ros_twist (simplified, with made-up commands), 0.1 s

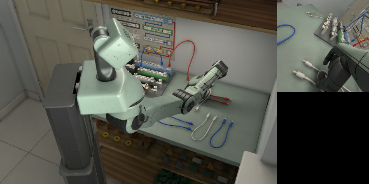R 464 558 48, 4 -3 -100, -81 58 -5, 13, tips 22 33 129, 23 80 130, 8 52 89, -13 48 80. Base. Camera 136 -785 1249, -1 76 -65, 100 -3 -4

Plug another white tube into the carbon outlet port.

twist: {linear: {x: -0.054, y: -0.029, z: -0.059}, angular: {x: 0.00, y: 0.00, z: 0.00}}
gripper: {position: 0.008}
thumb: {thumb_x: 0.000, thumb_y: 0.040, thumb_z: 0.000}
index: {index_x: 0.000, index_y: -0.030, index_z: 0.000}
middle: {middle_x: 0.000, middle_y: 0.000, middle_z: 0.000}
ring: {ring_x: 0.000, ring_y: 0.000, ring_z: 0.000}
cmd_vel: {linear: {x: 0.000, y: 0.000}, angular: {z: 0.00}}
